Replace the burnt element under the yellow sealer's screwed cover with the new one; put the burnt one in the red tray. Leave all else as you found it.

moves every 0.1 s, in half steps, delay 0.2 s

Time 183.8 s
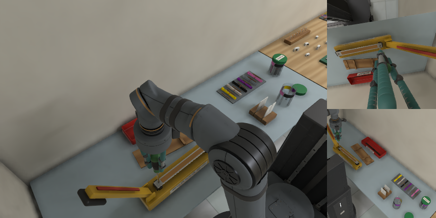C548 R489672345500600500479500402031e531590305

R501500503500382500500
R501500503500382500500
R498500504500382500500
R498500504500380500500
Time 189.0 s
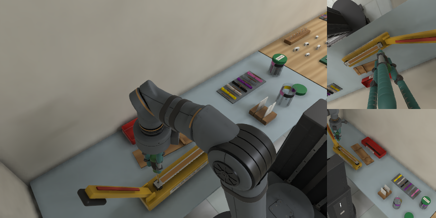C548 R489672345500600500448500415031e531591305

R502500501500382500500
R501500503500382500500
R501500503500382500500
R501498503500382500500
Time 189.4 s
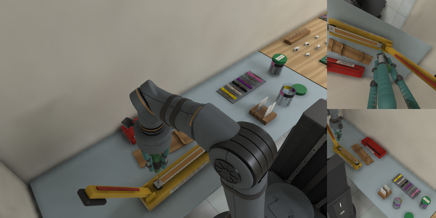C548 R489672346500600500533500406031e532590305

R501498503500382500500
R499500502500380500500
R498500504498382499500
R497500501498382499500
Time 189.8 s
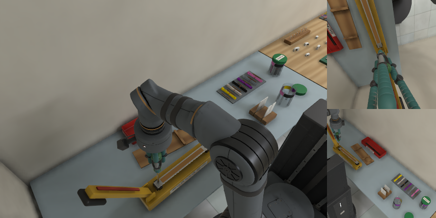C548 R489672346500600500594500466031e532589306

R497500501500382500500
R497500501500382500500e498500499
R498500499500380500500
R498500499500380500500
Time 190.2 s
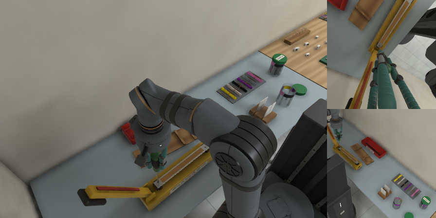C548 R489672347500600500585500552031e532589308

R497498501500380500500
R498500499500382500500
R499500497500382500500
R499500497500386500500
